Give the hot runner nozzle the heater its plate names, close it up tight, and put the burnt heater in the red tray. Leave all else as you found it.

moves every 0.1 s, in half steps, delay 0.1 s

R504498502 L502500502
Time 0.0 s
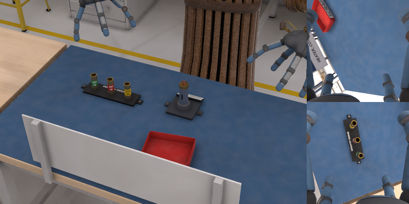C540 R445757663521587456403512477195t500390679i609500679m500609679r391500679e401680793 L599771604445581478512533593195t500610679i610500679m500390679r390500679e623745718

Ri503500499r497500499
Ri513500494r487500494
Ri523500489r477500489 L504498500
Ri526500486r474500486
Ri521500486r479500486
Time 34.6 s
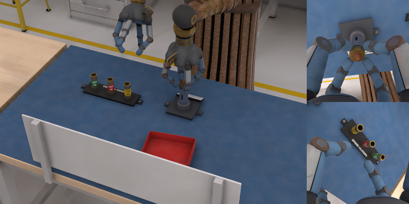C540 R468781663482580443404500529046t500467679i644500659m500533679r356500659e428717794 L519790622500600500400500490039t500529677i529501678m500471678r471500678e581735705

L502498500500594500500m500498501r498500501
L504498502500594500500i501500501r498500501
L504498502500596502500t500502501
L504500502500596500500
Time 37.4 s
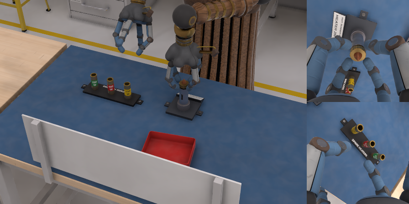C540 R468781664482580443404500529046t500467679i644500659m500533679r356500659e428717794 L519790622500600500559500419040t500530679i531500679m500470679r470500679e595734692

Lt500495500i495500500m500505500r506500500
Lt500499500i495500500m500505500r506500500
Lt500501500i499500500m500502500r501500500
Lt500488494i483500491m500516492r516500491
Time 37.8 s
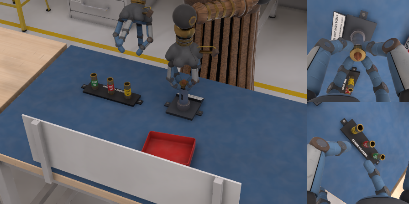C540 R468781664482580443404500529046t500467679i644500659m500533679r356500659e428717794 L519790622500600500559500420032t500526680i527500680m500474679r475500680e595734692

Lt500475486i467500479m500532480r533500478
Lt500466478i455499466m500543467r545500465
L504498502500496500500r544500466
L502496502500462500500i456500467
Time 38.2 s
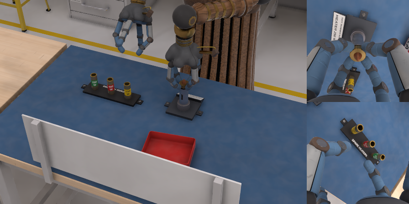C540 R468781663482580443404500529046t500467679i644500659m500533679r356500659e428717794 L519790622500600500559500420028t500524678i525500678m500477678r477500678e595734692

L502496502500422500500t500469479r543501467
L502496502500402500500
L502496502500398500500
L502496502500402500500
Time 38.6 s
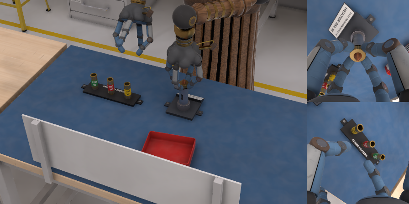C540 R468781663482580443404500529046t500467679i644500659m500533679r356500659e428717794 L519790622500600500591500458027t500524678i524500678m500477678r477499678e593734694

L502494502498404500500
L502494502498404500500
L502494502500404502500
L502494502500404502500
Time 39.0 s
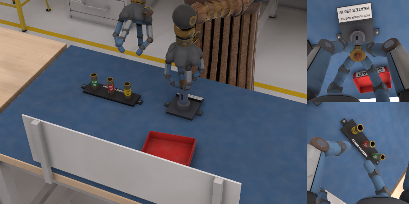C540 R468781663482580443404500529046t500467679i644500659m500533679r356500659e428717794 L519790622500600500595500532027t500524678i524500678m500477678r477500678e591735696

L502494502500404500500
L502494502500406500500
L500494502500406500500
L500494502500404500500
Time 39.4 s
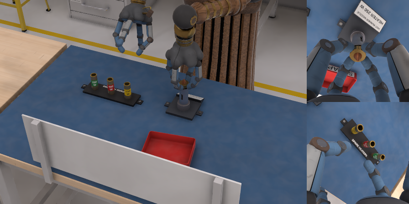C540 R468781663482580443404500529046t500467679i644500659m500533679r356500659e428717794 L519790622500600500540500591027t500524678i524500678m500477678r477500678e587735699

L500494502500404502500
L500492502498404502500
L500492502498406500500
L500492502500406500500
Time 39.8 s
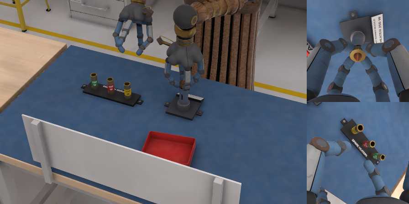C540 R468781663482580443404500529046t500467679i644500659m500533679r356500659e428717794 L519790622500600500476500597027t500524678i524500678m500477678r477500678e586735701

L500492500500404500500
L500492500500404502500
L500492500500404502500
L500492500500406500500
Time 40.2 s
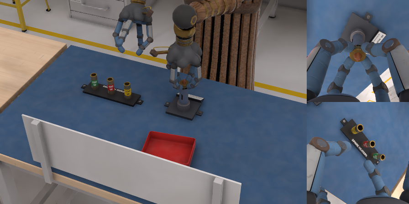C540 R468781664482580443404500529046t500467679i644500659m500533679r356500659e428717794 L519790622500600501412500548027t500524678i524500678m500477678r477499678e582735704

L500492500498406500500
L502492500498404500500
L502490500500404500500
L502490500500402500500
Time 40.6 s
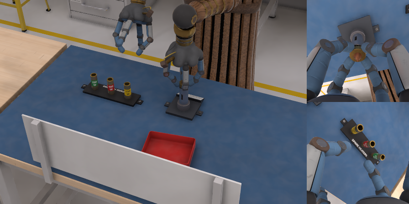C540 R468781664482580443404500529046t500467679i644500659m500533679r356500659e428717794 L519790622500600500403500476027t500524678i524500678m500477678r477499678e579735706

L502490500498404500500
L502496502498436500500
L504500502500476500500
hold
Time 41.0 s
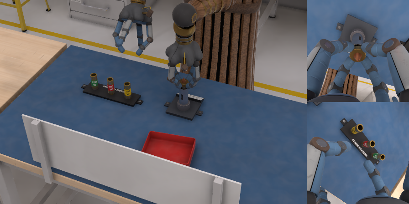C540 R468781664482580443404500529046t500467679i644500659m500533679r356500659e428717794 L518789622500600500431500427027t500524678i524500678m500477678r477500678e577734707

hold
hold
Lt500470480i457501468m500543467
hold
L504498500
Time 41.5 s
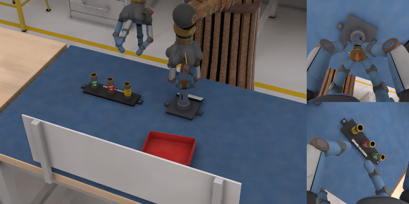C540 R468781664482580443404500529046t500467679i644500659m500533679r356500659e428717794 L519789622500600500431500427027t500524678i524500678m500477678r477500678e577734707

hold
hold
L504484502496504504500
R506498499 L504472502491508507500
R521496490502496500500 L508464503487512511500
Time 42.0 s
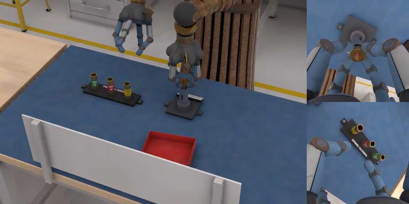C540 R468781663483580443404500529046t500467679i644500659m500533679r356500659e429718793 L519786621498600497429496429027t500524678i524500678m500477678r477500678e579736708

R539496478504492500500 L514462500485514510500
R561496463508488501500 L540476489481512508500
R576496451510482501500e520528414 L565490475477510505500
R585496446510480499500e525526408 L584502468475510503500
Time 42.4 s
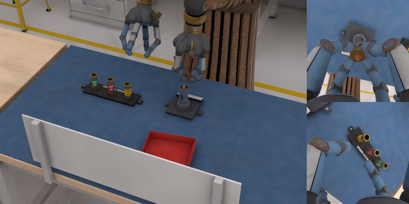C540 R480781655488583446402498519046t500467679i644500659m500533679r356500659e432722780 L527781618491598483424482438027t500524678i524500678m500477678r477500678e589740714

R587494444510480499500e533526409 L593508465473508503500
R587492446508480499500e541526410 L595514465471508503500
R587494448508480499500e542522412 L595520465471510503500
R587494446508480499500e544516413 L593526467470512502500
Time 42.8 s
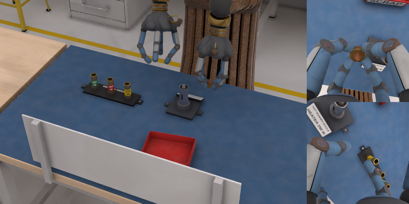C540 R500780643496587452400498504046t500467679i644500659m500533679r356500659e440728760 L547784609487592464420468449027t500524678i524500678m500477678r477500678e604745724

R585494446506480499500e563524427 L589532466468512502500
R575504448504482498500e575530446 L584536470468512502500
R562514455502486498500 L573534474471510503500
R536520466500490498500 L554526482478508501500
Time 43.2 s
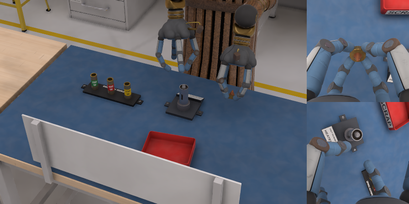C540 R517782631504590457400499490046t500467679i644500659m500533679r356500659e454733745 L565792601481582445417457465027t500524678i524500678m500477678r477500678e619747735

R512524479 L534518488484504500500
R499516490 L515508496492502501500
hold
hold
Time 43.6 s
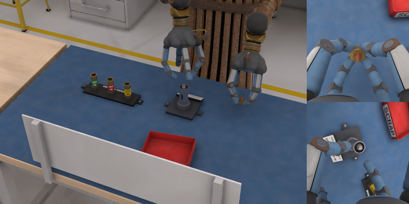C540 R519785628505590457401500488046t500467679i644500659m500533679r356500659e456733743 L570794599479577440416454470027t500524678i524500678m500477678r477500678e622747738

hold
R502498502500500500500
R502498502
L498500502
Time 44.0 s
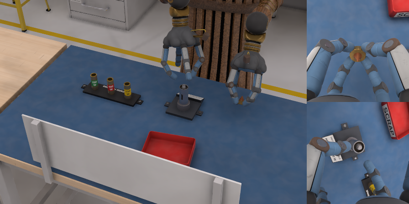C540 R519785628505590457401500488046t500467679i644500659m500533679r356500659e456733743 L569794599479577440416454470027t500524678i524500678m500477678r477500678e622747738

hold
L498498502
hold
hold
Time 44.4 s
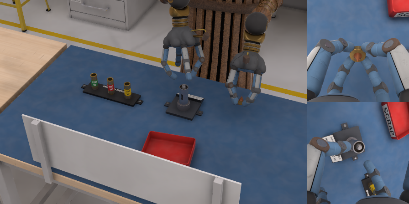C540 R518785628505590456401500488046t500467679i644500659m500533679r356500659e456733743 L569794599479577440416454470027t500524678i524500678m500477678r477500678e622747738

hold
R500514496
R501530488 Li457502468m501543467r543502467
R502538486e510500487
R502538486e508498487
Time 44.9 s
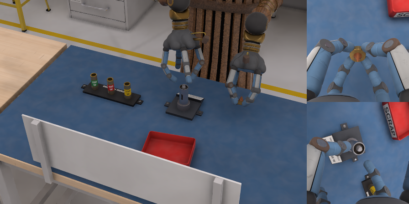C540 R518789626505590457401500488046t500467679i644500659m500533679r356500659e457733743 L569794599479577440416454470027t500524678i524500678m500477678r477500678e622747738

R501530488e507500489
R501520492e507500491
R502510496e505500495
Re502500496
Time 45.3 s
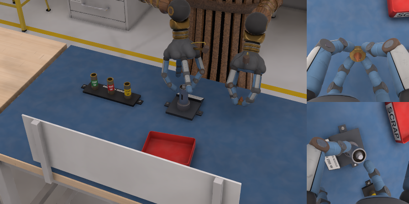C540 R519796623505590457401500488046t500467679i644500659m500533679r356500659e458733741 L569794599479577440416455470027t500524678i524501678m500477678r477500678e622747738

hold
hold
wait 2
R498498502
hold
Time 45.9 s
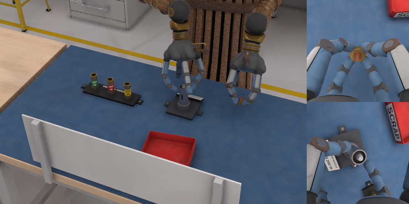C540 R519796623505590456401500488046t500467679i644500659m500533679r356500659e458733741 L569794599479577440416454470027t500524678i524501678m500477678r477500678e622747738

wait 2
Rt500506500i502500498m500495500r498500498
Rt500512500m500489500
Rt500512500m500488500
Rt500508496i501500499m500488495r499500499
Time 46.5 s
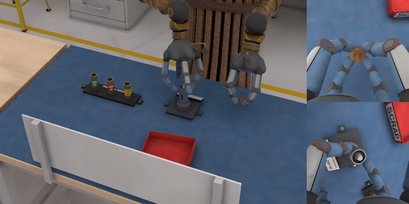C540 R519796623505590456401500488032t500475679i643500660m500527679r357500660e458733741 L569794599479577440416454470027t500524678i524501678m500477678r477500678e622747738

Rt500517489i498500501m500475484r502500501
Rt500526481i495500504m500463472r505500504
R500488502t500528481i493500505m500462472r507500505
R500468504t500529480i494500504m501462472r506500504 Lm499543466r543503467
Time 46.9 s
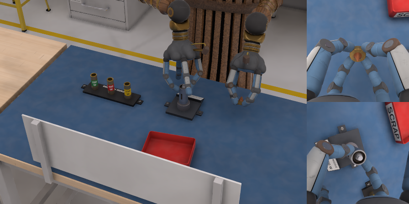C540 R518796622505590457401500488027t500476678i638500665m499523677r362500665e458733741 L569794599479577440416454470027t500524678i524501678m500477678r477500678e622747738

R500446504i496500503m502462472r504500503e489490487
R500426504e484486480
R500416504i502500499m503461471r498500499e485484474
R500410502e485482470
